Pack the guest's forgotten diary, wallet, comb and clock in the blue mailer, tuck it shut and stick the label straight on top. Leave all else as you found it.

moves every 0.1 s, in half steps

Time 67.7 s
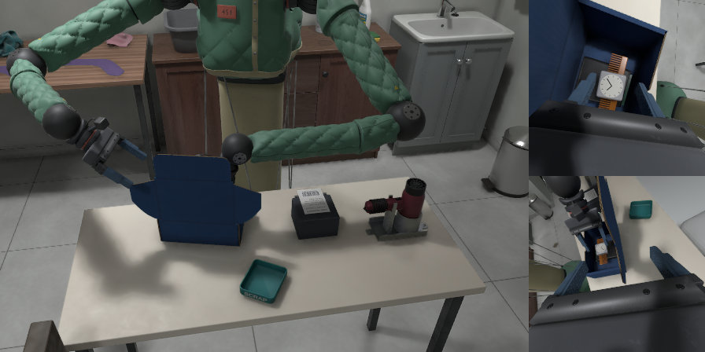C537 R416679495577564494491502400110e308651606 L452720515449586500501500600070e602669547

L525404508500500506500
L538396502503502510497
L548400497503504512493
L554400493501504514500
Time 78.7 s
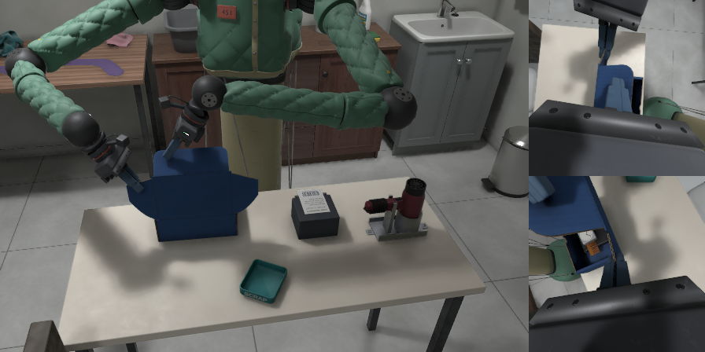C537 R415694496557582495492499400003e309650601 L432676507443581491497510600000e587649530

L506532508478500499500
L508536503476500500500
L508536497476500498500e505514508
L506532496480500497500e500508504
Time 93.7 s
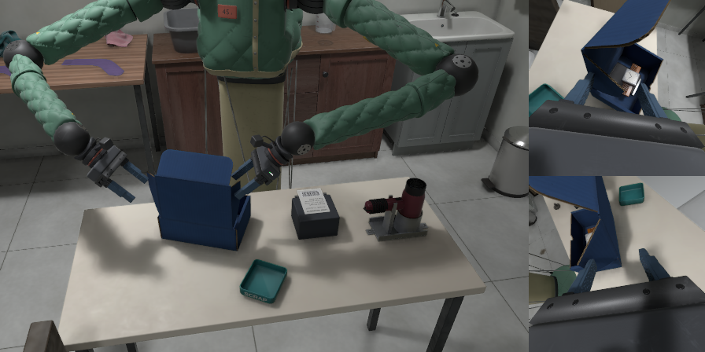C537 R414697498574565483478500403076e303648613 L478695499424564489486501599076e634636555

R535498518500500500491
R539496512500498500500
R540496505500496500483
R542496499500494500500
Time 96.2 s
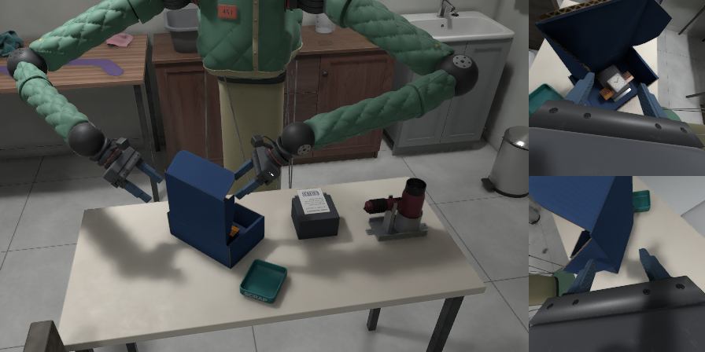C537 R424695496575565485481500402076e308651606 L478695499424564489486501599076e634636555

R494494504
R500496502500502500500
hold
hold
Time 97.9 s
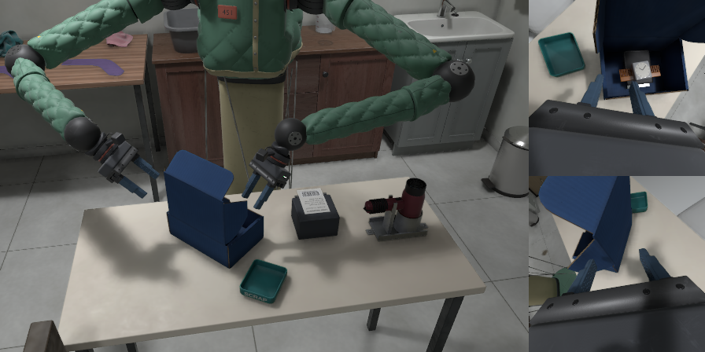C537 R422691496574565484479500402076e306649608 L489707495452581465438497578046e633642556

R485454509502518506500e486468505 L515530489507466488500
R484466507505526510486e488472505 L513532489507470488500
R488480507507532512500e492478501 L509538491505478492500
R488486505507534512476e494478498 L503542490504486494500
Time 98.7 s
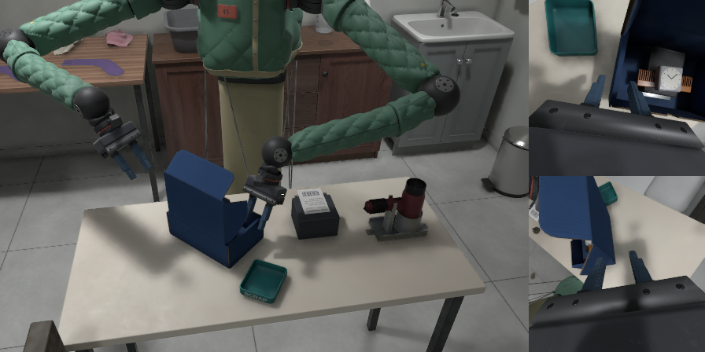C537 R416683498552577463441501419043e301638611 L490724490470587460421500561040e624652553

R492496507507530510500 L496534496
R494496506505524510500 L498526498500500500460
R498496504503516508500 L500512498
R500496504502510504500
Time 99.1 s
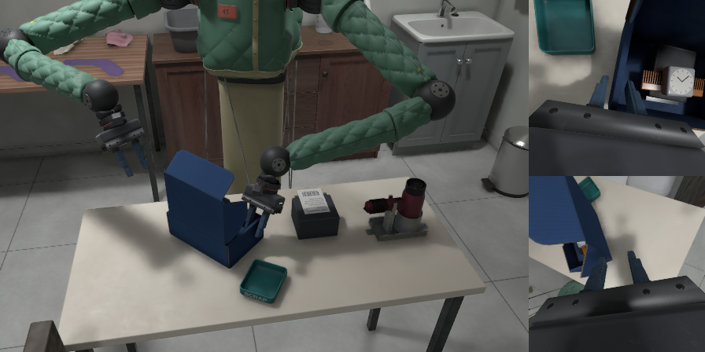C537 R415683499540581458428500431038e301637610 L489730489470587461421500561019e622655553

L500498506500498500500
R500498502500502500497 L499498514500492500500
R502498502 L496498524500484500500e488514497
L492498535500478502500e484520499
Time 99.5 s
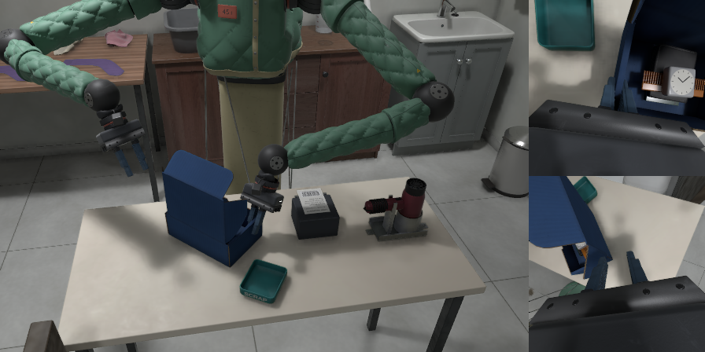C537 R414683499539582457426500433035e301638610 L489730491472587459417500556009e621656553

L489498541498474500500
R502496502 L485498547498472500500
L483498547500472500500
L483498547500472502500
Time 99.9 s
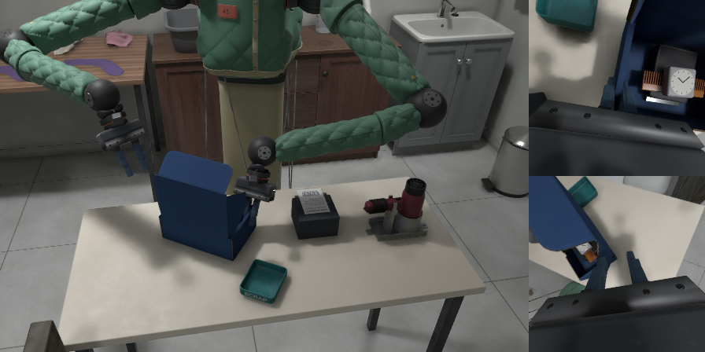C537 R414683499539582457426500433035e301638610 L486730500481587454408500539009e618663554

L481498547498470502500
L477498550498470500500e460538495
L479498543500472500500
L480498539500476500500
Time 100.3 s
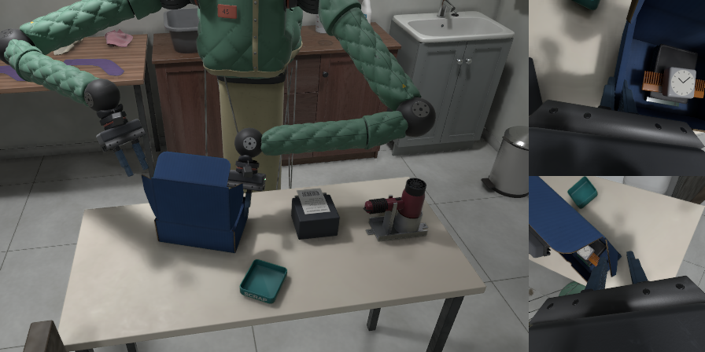C537 R414683499539582457426500433035e301638610 L481730509491587451402500518009e611670554

L486498529498482500500
L491500521500490500500
hold
L500500504
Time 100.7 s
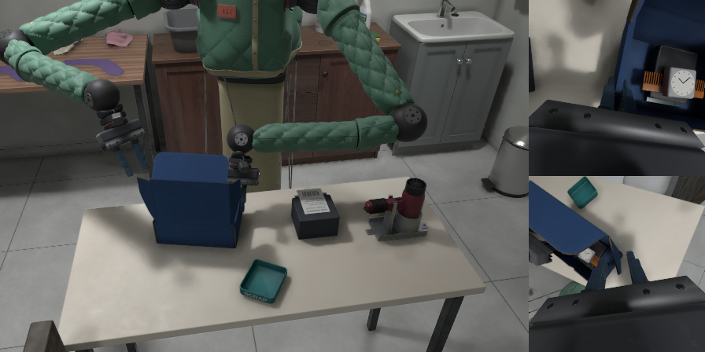C537 R414683499539582457426500433035e301638610 L479730513496587451400500509009e607674554

hold
hold
R500498500500496500503
R498500496498490498509
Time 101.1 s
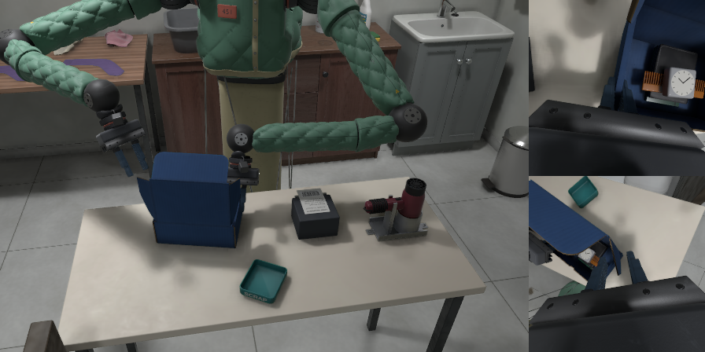C537 R414683499540582458428500431035e301638610 L479730513496587451400500509009e607674554

R491502491496480494500
R489504489495470490514
R485502485493464488500
R487504485493464488506
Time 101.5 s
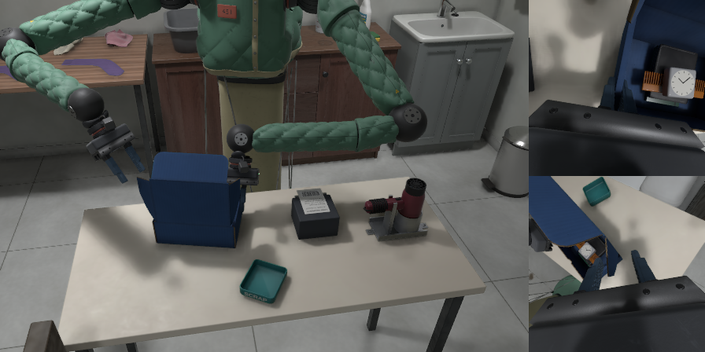C537 R411684496553577465444501417056e300637612 L479730513495587451400500509009e607674554

R485504485493464488500
R487506485493462488507
R485506485491462489500
R487508487491464489505
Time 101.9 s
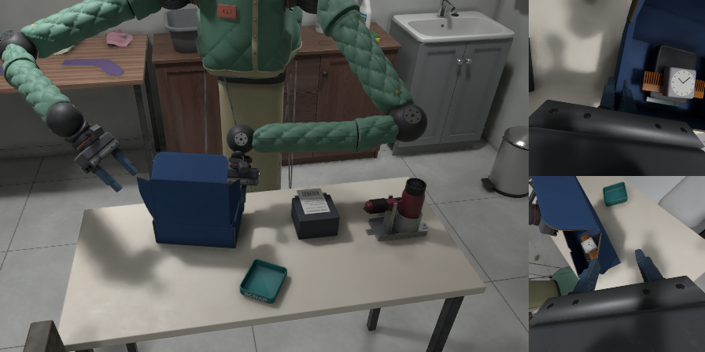C537 R408686493568570477468501405068e301640611 L479730513495587451400500509009e607674554

R489520491493466490500
R498532494493470492500
R506542502495474492500e522534475
R512544507496480494500
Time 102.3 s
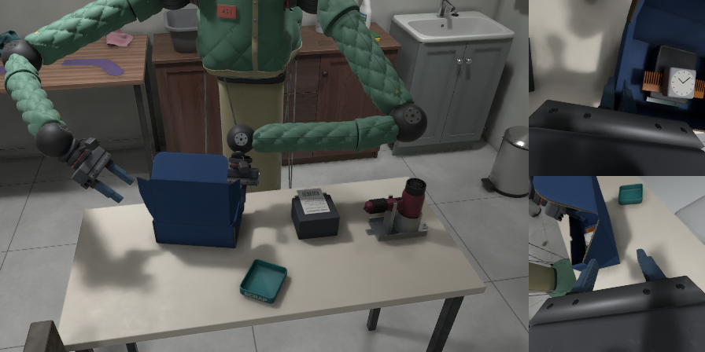C537 R407694492575565490488499401068e304646608 L479730513495587451400500509009e607674554

R521528515
R525512520
R527498522
R529498520
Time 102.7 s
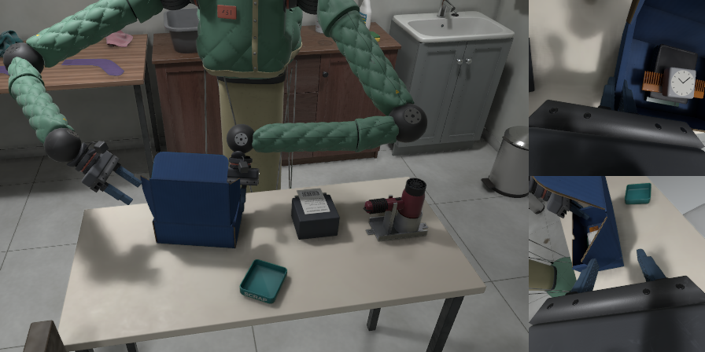C537 R412697495576565491490498401068e305648608 L479730513495587451400500509009e607675554

R533496518
R533496514500500500497
R535496512
R535496510500500500495
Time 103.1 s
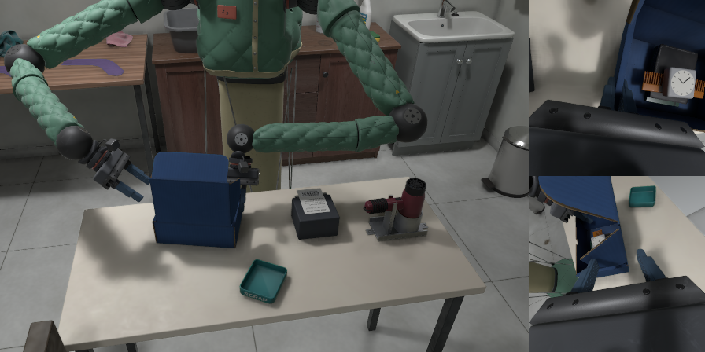C537 R418697498576565491490498401068e306649607 L479730513495587451400500510009e607675554

R532496506
R528498504
R518498503
hold
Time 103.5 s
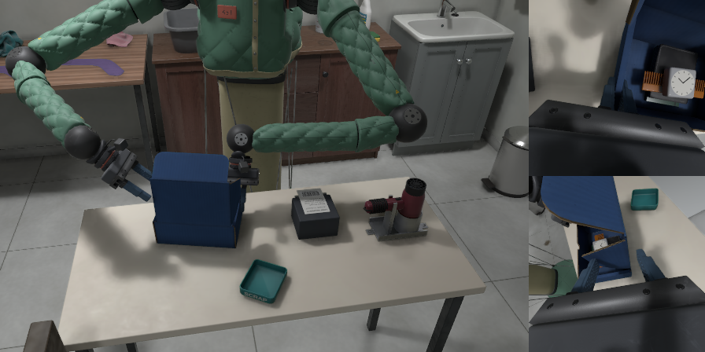C537 R423697498576565491490498400063e307650605 L479730513496587451400500509009e607675554

R504496502
hold
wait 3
R510498503500498500496
R518498503500498500491
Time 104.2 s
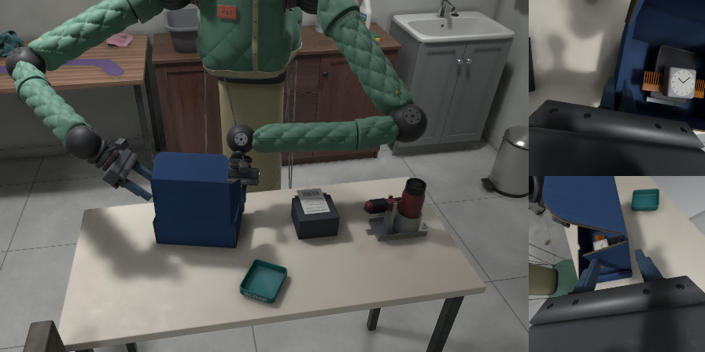C537 R424697498576565492491498400055e308650605 L479730513496587450400500509009e607675554

R524498500
R524496498498500500494
R526496496
R526498496500500500491
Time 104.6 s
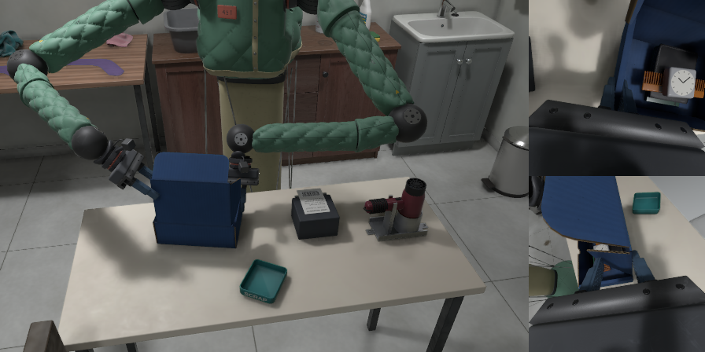C537 R428697497576565492492497400041e309652603 L479730513496587450400501509009e606675554

R526498492
R523496490500500498492
R521496491
R518496493
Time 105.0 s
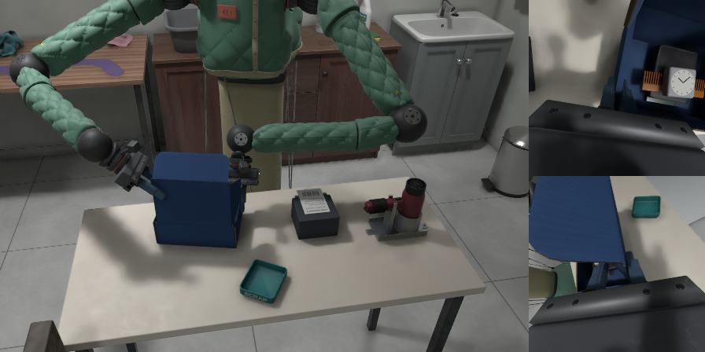C537 R432697495577564492492497400032e312653600 L479730513496587450400501509009e606675554

hold
hold
R502498502500502502497
hold
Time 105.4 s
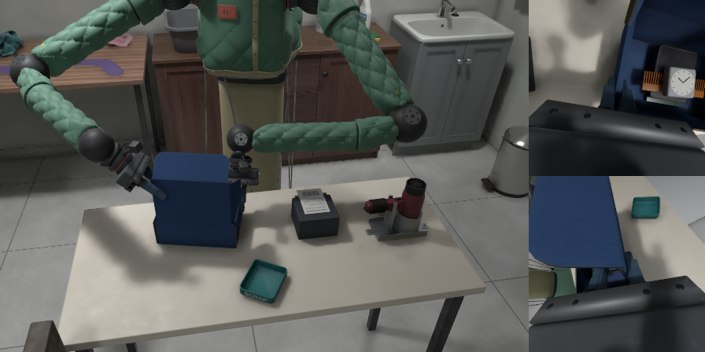C537 R433697495576564492491497400030e312653599 L479730513496587450400501509009e606675554

R502498502500500500500
hold
hold
L502498502500500500500
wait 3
L502498502500500500525
hold
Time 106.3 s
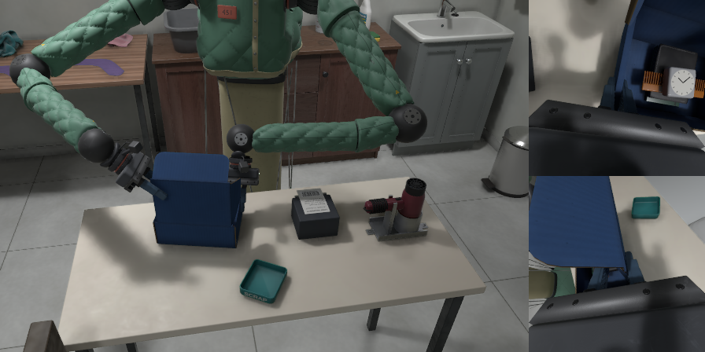C537 R433697495576564492492497400030e312654599 L479730513496587450400500509009e606675554

hold
hold
hold
hold
L502496502
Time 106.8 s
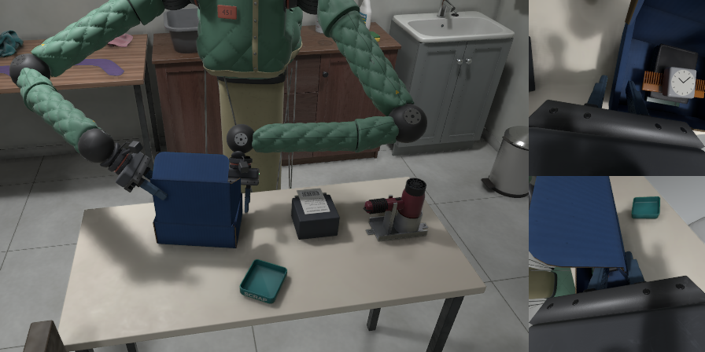C537 R433697495576564492492497400030e312654599 L479730513496587450400501509034e606675554

L501488508
L501476514
L504458524
L506444532500502502503
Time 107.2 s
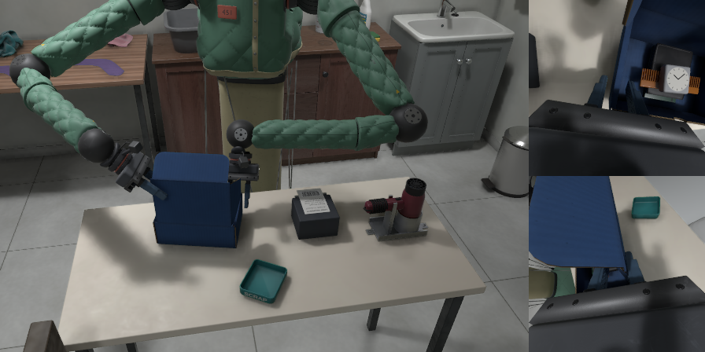C537 R433697495576564492492497400030e312654599 L479725516496587450400501509034e607674554

L510442523498510502500
L514448505496520504504
L519458489494528504500e548452501
L521466479494534506504
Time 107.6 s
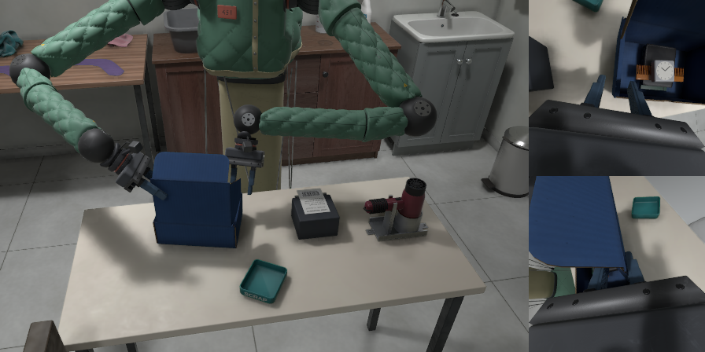C537 R433697495576564492492497400030e312654599 L482715518488585449402498521040e614668554

L522474473492538507500
L522474473493538508504
L520474475495538508500
L520474475494538506503
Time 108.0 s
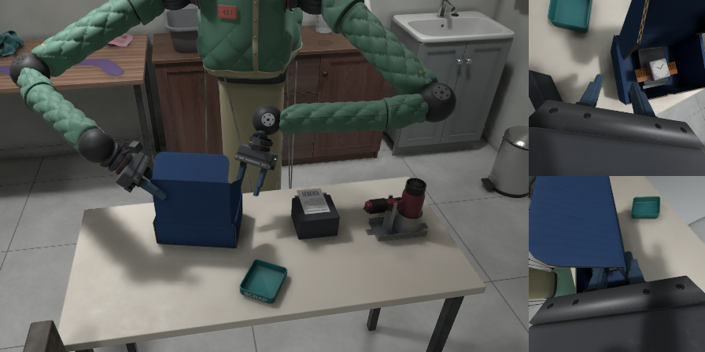C537 R433697495576564492492497400030e312654599 L486710512470582451412495547048e626657558

L520476475492536507500e545448513
L521476477494536506504
L519474477494536506500
L519476477495536508504
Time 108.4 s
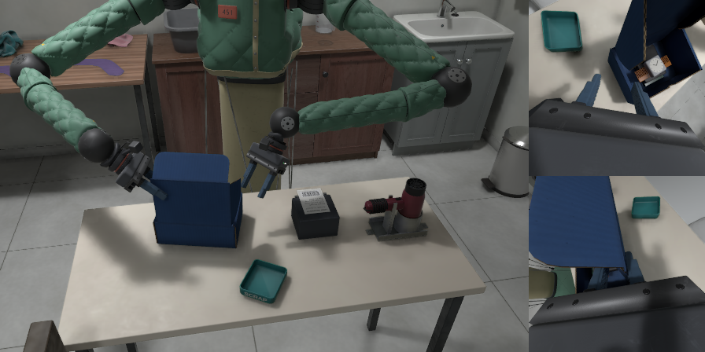C537 R433697495576564492492497400030e312654599 L489705506455578458427495568055e635647561

L515478477493538508500
L511478477492538507500
L505480480494536506500e507454488
L501480478494536506505e499454480
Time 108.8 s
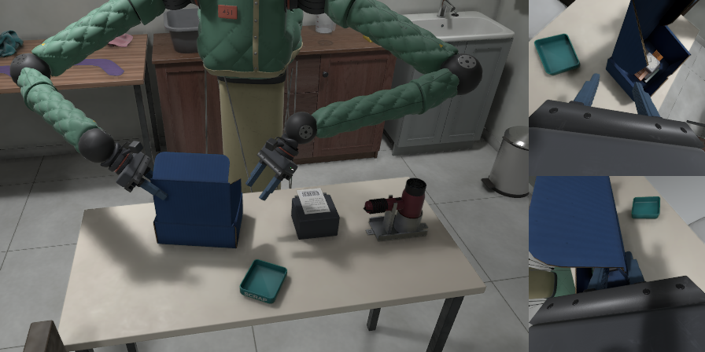C537 R433697495576564492492497400029e312654599 L492701501441574468448495585059e640637562

L495484478494536506500e492460476
L491486479492538507503e486466473
L487488481492538507500
L483488481492538507500
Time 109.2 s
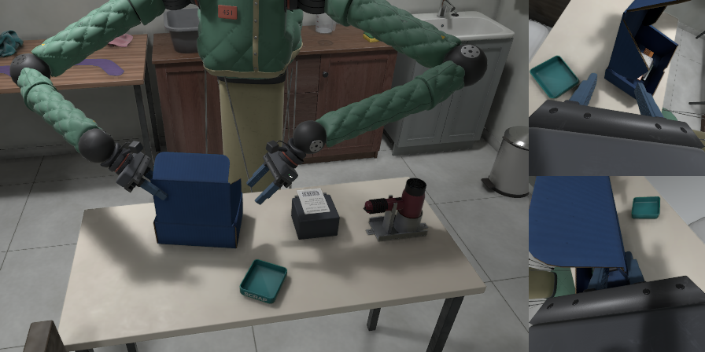C537 R433697495576564492492497400029e312654599 L490699496431570482472498596067e639630558

L481490483494536506500
L481490483494536506505
L481492485494536506500
L481490487494532506500
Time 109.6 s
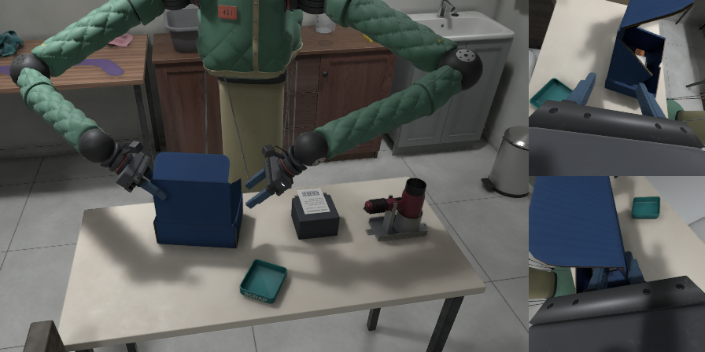C537 R433697495576564492492497400029e312654599 L486697492425566498498501600072e635632554

L478494497496522506500
L476496506496512502494
L473496512
L471496514500502500494e475506480
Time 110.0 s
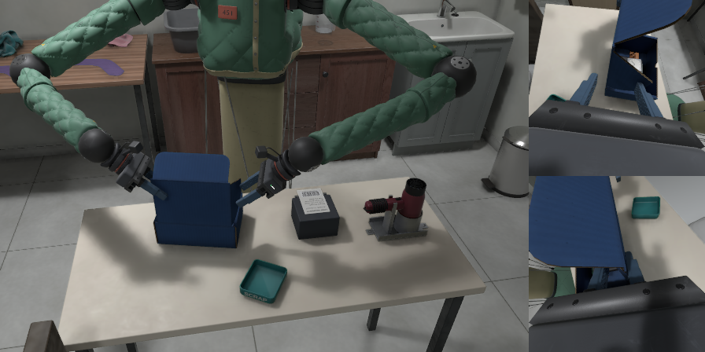C537 R433697495576564492492497400029e312654599 L481697492424564505509503600066e631636552

L473498512500500500500e475504480
L475498510e477504481
L484498507
L494498504
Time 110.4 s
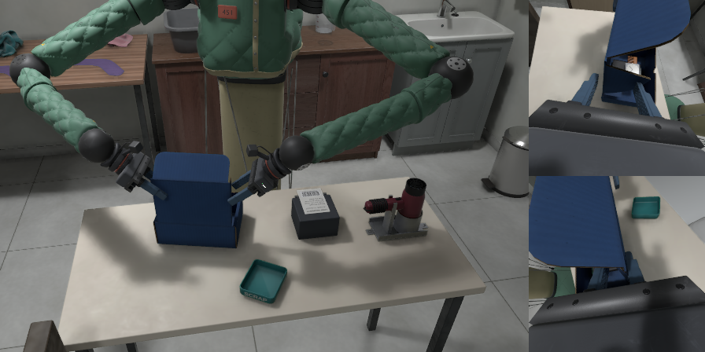C537 R433697495576564492492497400030e312653599 L476697494424564505509503600063e628635549

hold
hold
L494496502500500500495
L486496503502500500490
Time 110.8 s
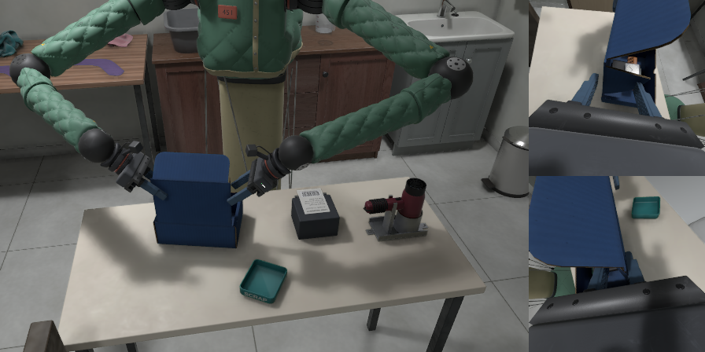C537 R433697495576564492492497400029e312653599 L475697494424564505509503600063e627635549

L480498501
L478498499500500500494
L478498499
L478496499500500500491
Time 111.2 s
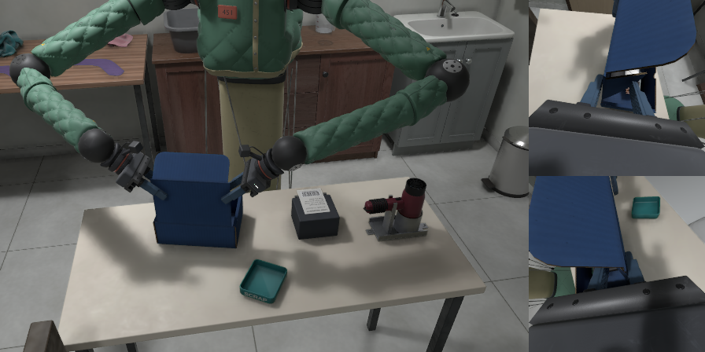C537 R433697495576564492492497400029e312653599 L471697493424564505509503600047e624636546

L480496497
L478496495500500500494
L482498495
L486498497
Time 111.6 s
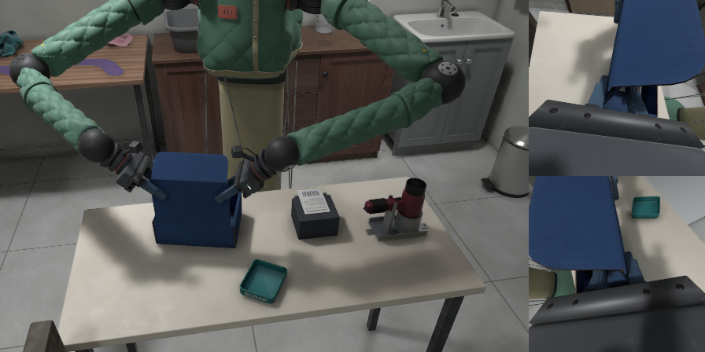C537 R433697495576564492492497400029e312653599 L466697492424565506510502600032e620636543

L494498498
hold
hold
L502496502500500502497
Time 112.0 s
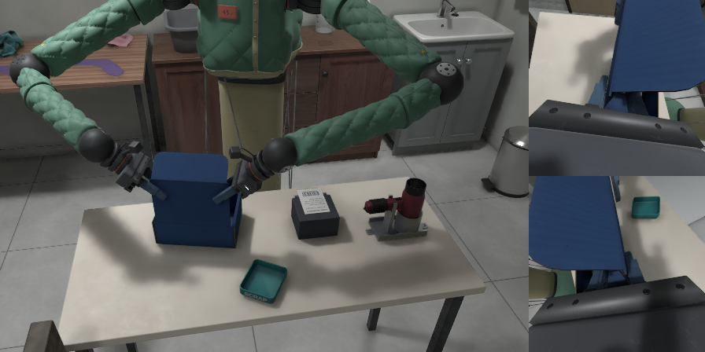C537 R433697495576564492491497400029e312653599 L466697492424565506510502600032e619636543

hold
R498496502500502500525 L506498502500500500520
R488496503 L514498501
R476496506500502500538 L528498502500500500538
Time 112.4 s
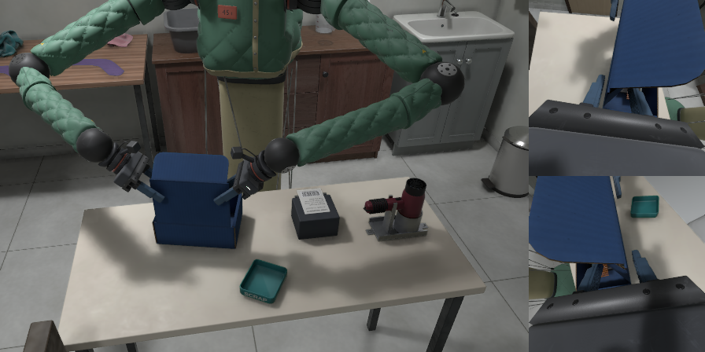C537 R431697495576564491491498400064e312653600 L467697491424564506510502599053e620637543

R470498508 L536498506
R465496510500500500506 L542496505500498500511
R462494508 L542492501e519498515
R464490506 L540490499e517498513
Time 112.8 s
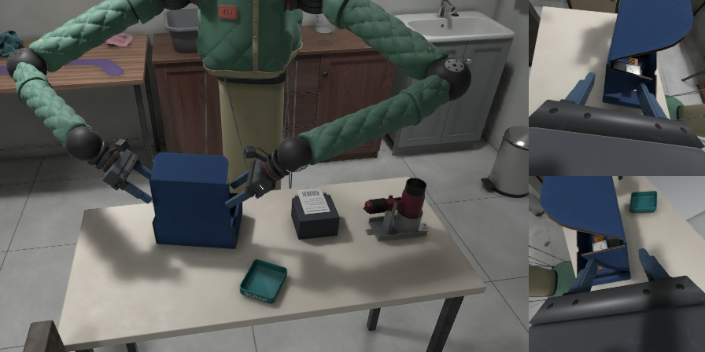C537 R423696496576564491490498400075e308651604 L476696492424564505509502600075e626636548

R472488506 L532486498e513498509
R480488503 L522488499e506502506
Le498506500
hold
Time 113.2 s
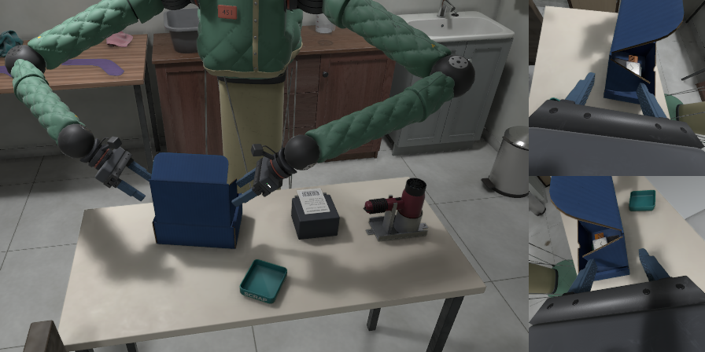C537 R420695497576564491490498400075e307650607 L479695491424564505509502600075e629635550

R502498502 L502498502
hold
R500490502498500502503
R498480502
R496460502496502506506
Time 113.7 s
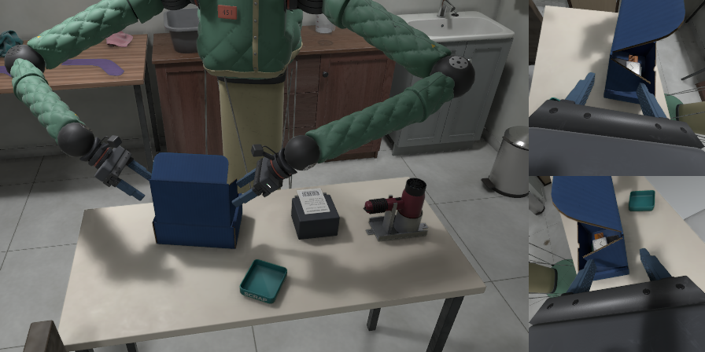C537 R419694497576565491490497401078e306649607 L479695491424564506509502600075e629635550

R492436503495502508500
R496416498493500510505
R505406492491500515500
R529408478489502515503
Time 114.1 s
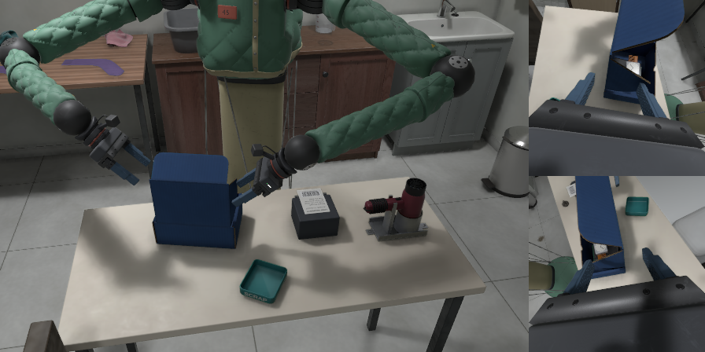C537 R418679496571570487490491401086e304642605 L479695491424564505509502600075e629635550

R552424465489502515500
R574446459491502515500e544486411
R586466464493500512500 L500500498500496500500
R583486481494500506500 L498504496500488500500
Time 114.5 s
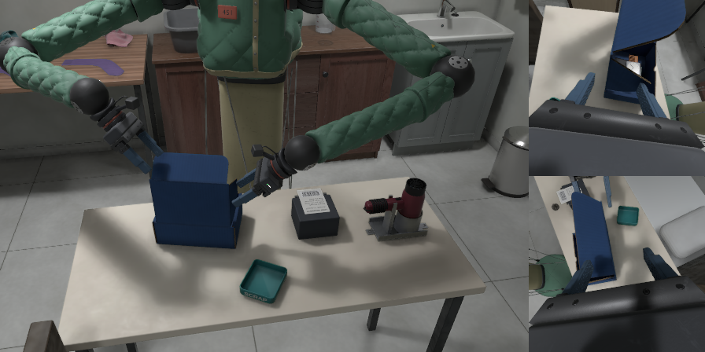C537 R431667488563575481490484402089e311638591 L479695491424564505508502600075e629635550

R578502497 L496506494502482500500
R557510508 L496506494502482500500
R533512514 L496504496502486500500
R513510517498500500500 L496502500500490500500
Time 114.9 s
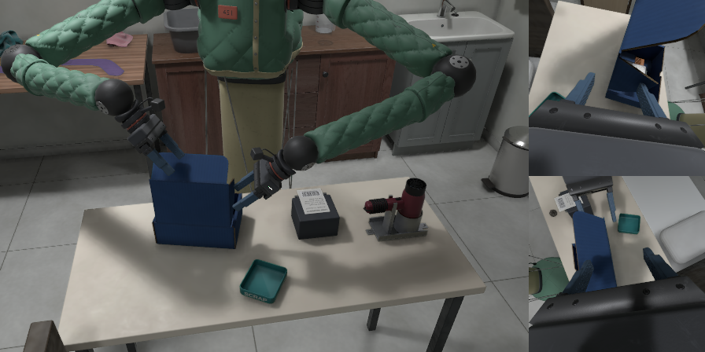C537 R444669488562576480490482402089e316641584 L478697489423564497497500600075e629634550

R505508522496500500500 L498502506e491500493
R502506528492500501500 L501506514
R505508540488500501500 L501510520
R505512548482500501500 L502512524
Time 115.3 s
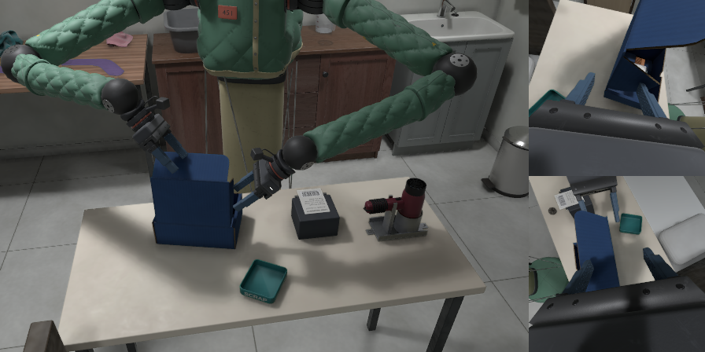C537 R445671493562575476490477403089e314642588 L478699491424564495494501600075e630633550

R505516554480500503500 L502516526
R505520554480500503500 L504518526
R505522552480500501500 L504520526
R505528552478500501500 L504522524
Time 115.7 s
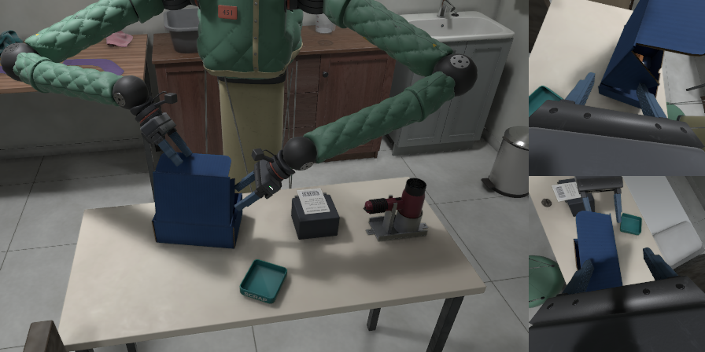C537 R446675504561571466491463407089e310644596 L479703496424564495494501600075e631635552

R505530548476500502500 L501524522
R505534544476500504500 L501522520
R505536542478500503500e494524532 L501524520
R505536540480500503500e492524533 L501524518
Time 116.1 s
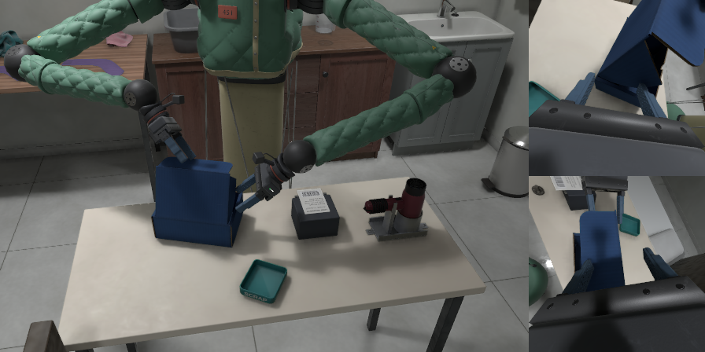C537 R447682513560566454491448415089e307649605 L479708500424564495494501600075e632637553

R504536536480500501500e498528530 L501526516
R504536530482500501500 L501524514
R502532524486500501500 L501520512
R501526520490500503500 L501518510
